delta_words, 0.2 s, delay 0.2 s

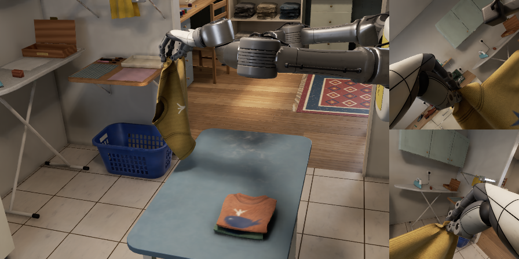R -84 493 1768, -56 81 19, -36 -43 83, 0, tips 17 40 135, 26 54 136, 7 55 136, -11 51 132. L -118 442 1535, -55 81 19, 69 57 -44, 0, tips 17 -41 134, 26 -54 136, 4 -53 135, -11 -51 131. Base. Camera 1703, -2 42 91, 100 5 0

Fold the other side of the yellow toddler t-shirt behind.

R right 18 down 17 near 3 tipnear 1 cw 1t505541479i493477488m499488493r500501500 L right 18 down 18 near 2 tipnear 1 cw 1t504463481i493523488m502510495r500500500 B500500500
